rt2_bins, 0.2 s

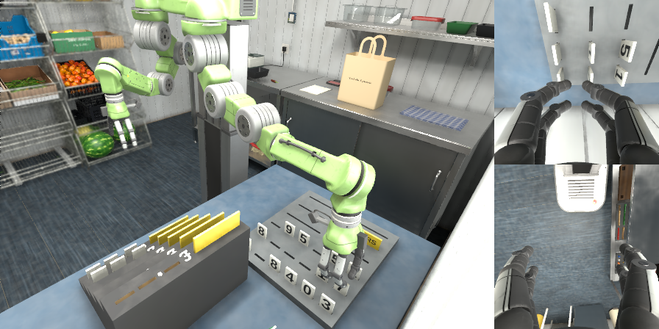R 314 -48 162, 0 0 -100, 0 100 0, 126, tips 18 -74 147, 18 74 147, -18 74 147, -18 -74 147. L 129 836 117, 0 16 -99, -100 -4 -1, 15, tips 18 15 146, 18 -16 147, -18 -16 147, -18 16 147. Base. Camera 594 1031 678, -55 -65 -52, -78 63 4

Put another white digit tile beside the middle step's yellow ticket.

0 128 128 128 128 128 128 0 128 128 128 128 128 128 128 128 128 128 128 128 113 131 117 130 129 138 224 128 128 128 128 128 128 128 128 128 128 128 128 128 128 128
